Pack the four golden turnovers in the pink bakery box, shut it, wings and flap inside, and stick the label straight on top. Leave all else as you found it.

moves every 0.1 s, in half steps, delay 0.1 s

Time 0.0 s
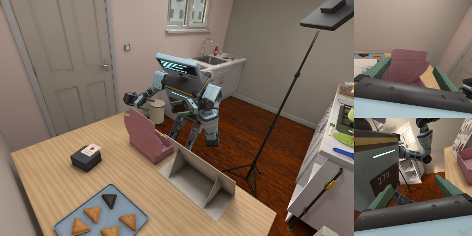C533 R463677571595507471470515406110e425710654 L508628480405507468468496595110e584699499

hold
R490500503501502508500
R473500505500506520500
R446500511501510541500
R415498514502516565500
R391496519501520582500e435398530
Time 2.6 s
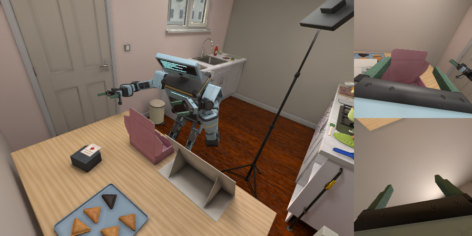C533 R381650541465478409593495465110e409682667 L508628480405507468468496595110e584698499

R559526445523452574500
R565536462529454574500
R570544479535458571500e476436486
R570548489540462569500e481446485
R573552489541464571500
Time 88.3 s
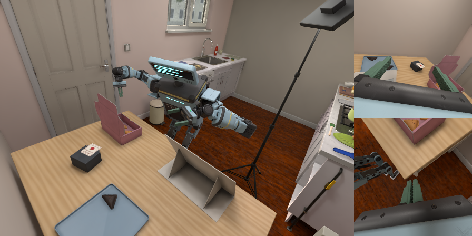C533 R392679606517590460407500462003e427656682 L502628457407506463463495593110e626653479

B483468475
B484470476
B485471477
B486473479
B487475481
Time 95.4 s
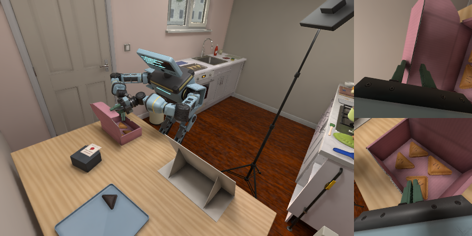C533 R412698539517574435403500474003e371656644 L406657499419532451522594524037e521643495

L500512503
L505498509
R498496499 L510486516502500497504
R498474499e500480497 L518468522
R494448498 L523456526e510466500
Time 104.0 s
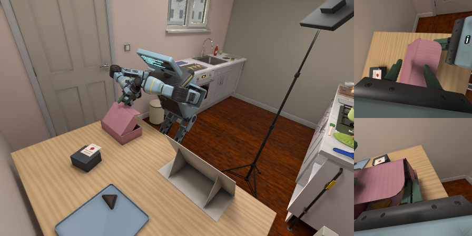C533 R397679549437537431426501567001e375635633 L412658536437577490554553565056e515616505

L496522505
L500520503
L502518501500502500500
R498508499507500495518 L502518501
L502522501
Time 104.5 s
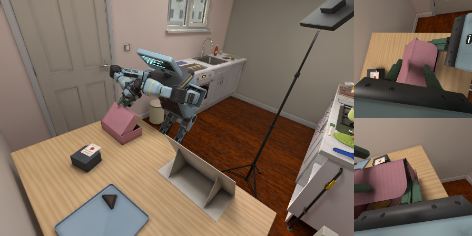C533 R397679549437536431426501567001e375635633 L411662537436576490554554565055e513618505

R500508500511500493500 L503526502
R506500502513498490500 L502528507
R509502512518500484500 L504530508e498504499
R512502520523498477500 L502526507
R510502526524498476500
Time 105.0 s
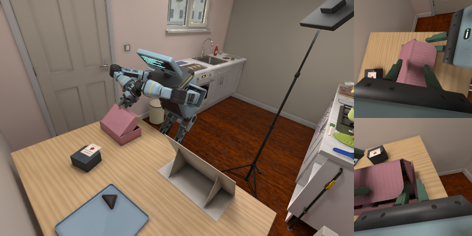C533 R398683552442550436426499567019e374635635 L413666538436576490554554565055e513619504

R496500535523498477500
R476502540518494484500e491486572
R452506538510484490500
R436508526504470495487 L500500500
R435514502501450498500
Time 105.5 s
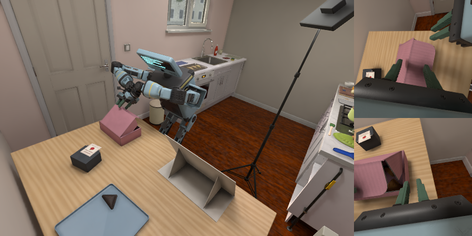C533 R391684561456567440420500559018e372632652 L413668538437577490554553565056e513619504

R440516483500438500500e506516589
R449512475499444502500e507500549
R460508473499454502500e504496518
R464510474500458500500e501492498
R462512467500462500500
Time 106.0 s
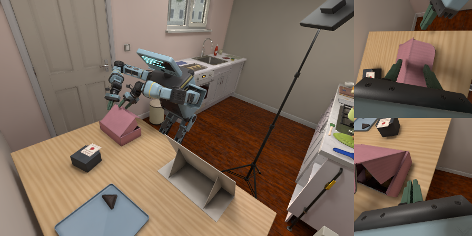C533 R377688557488568427401500516003e373636671 L412668538437577490554553565056e513619504

R461512459500466500500
R463514456502468501500e490524454
R460512448503468502500e487548446
R456516437503466502500e490566426
R455518431502464501500
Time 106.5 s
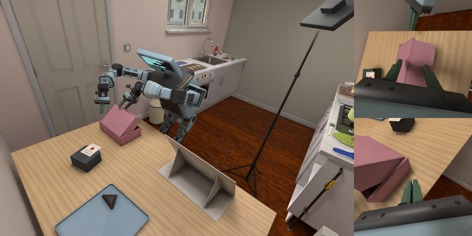C533 R367691546509569428401500488003e371640661 L412668538437577490554553565056e513619504

R458518437502466501500
R465514442502470501500
R478516444502472501500
R501518444502472501500
R527520447502474501500
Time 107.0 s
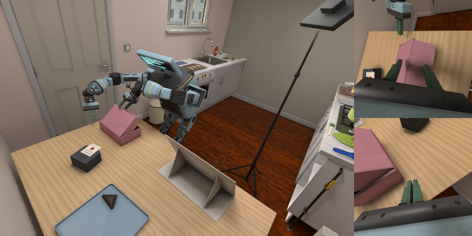C533 R358695528532570436410500456003e373652635 L412668538437577490554553565056e513619504

R548520452500476503500
R558518459499478502500
R553514465500482500500
R537510476500488500500
R519506489
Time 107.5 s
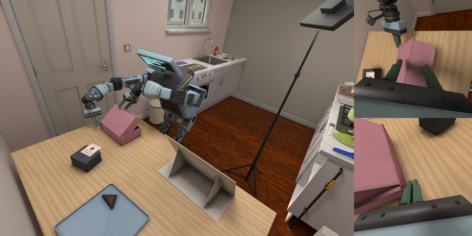C533 R371700516544570444422500438003e380656617 L412668538437577490554553565056e513620504

R504502498
hold
hold
R505500497500498500500 L500502497
R510500490500496500500 L501506496
R517502485500496500500 L501508493
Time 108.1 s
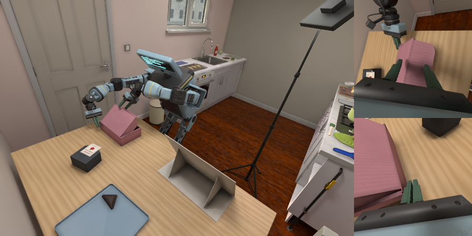C533 R373700515545570445423500436003e381657615 L412668538437577490554553565056e513620504

R517502485502496501500 L499510492500498500500
R516500487502494501500 L499514492
R513500490 L496518492
R508500493 L495524491
L493528489
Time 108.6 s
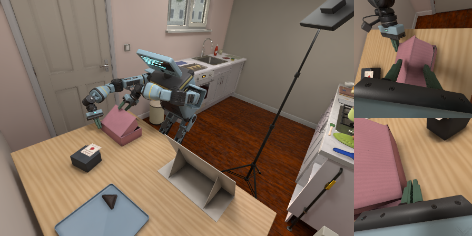C533 R377701512547571447425500433003e384657610 L412671536437577489554553566056e513621504

L490530487
L488532486500500500500
L493532489e494512498
L498532496500500500505
R500502500 L499532502
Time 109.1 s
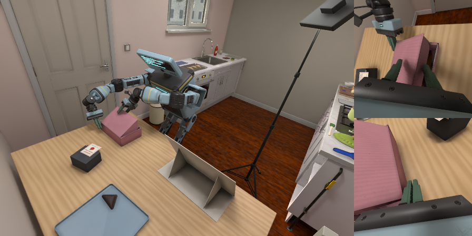C533 R377700512547571447425500434003e384657610 L410678534437577490554553566056e512626503

L502534504
L502528504499500502500
L502522504
hold
hold
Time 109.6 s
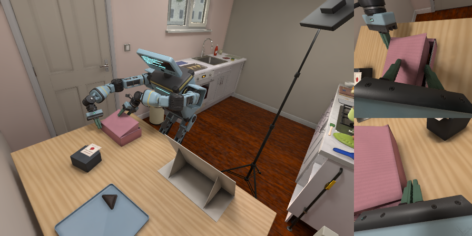C533 R377700512547571447425500434003e384657610 L411686535437577490554553566061e511629502

hold
L500502500510500490500
L503502502523500480503
L507504508527498478500
L510512513526498477515
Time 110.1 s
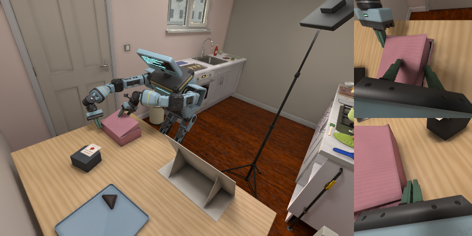C533 R377701512547571447425500433003e384657610 L412686536444583499558540571064e510630502

L514522518523500480500
L512528517518500486512
L512532514511500489500e496514499
L507532508
L503528505502500497500
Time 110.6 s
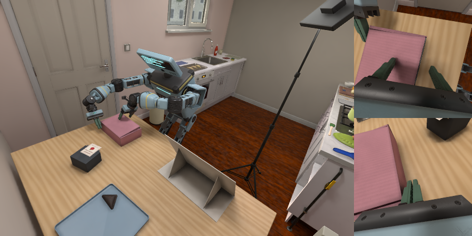C533 R377701512547571447425500434003e384657610 L415691539456589512562521576089e509634501

L502522504
hold
hold
hold
R502492494 L502480501
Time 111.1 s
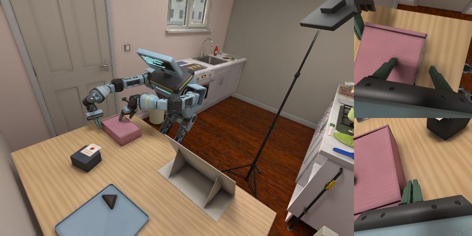C533 R377701512547571447425500434003e384657610 L415694539456589512562521576089e509635501

R504482488498502499500 L500450497
R511478483 L495428481499500502500
R517482478500502500500 L493432461494498508460
R527490473500502500500 L489458427486496514460
R532498469 L485486399480494520460e535496484
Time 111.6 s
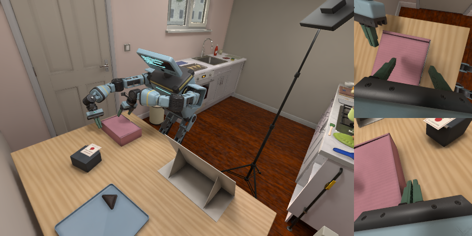C533 R380696508546571446424500435003e386655608 L414680534453588509560525576079e511630501

R536502470 L485500386477494523473e536502483
R536502470 L484502385476494524500
R538500469 L484502385476494524500
R536504470 L485506384474494523500
R530502475 L485502384474494523500
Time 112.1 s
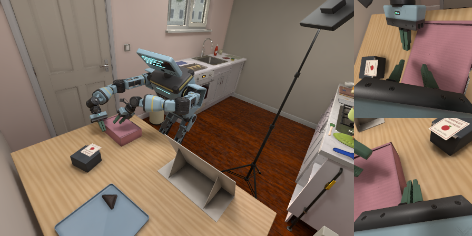C533 R390697499546570446424500435003e390655602 L410680503435575487548553570044e520632497

R523500480 L484502385476494524500e516522490
R511500489 L484500385476494524500e513522490
L487502390476494524500
L489502404478494521500
L490500426483496515500
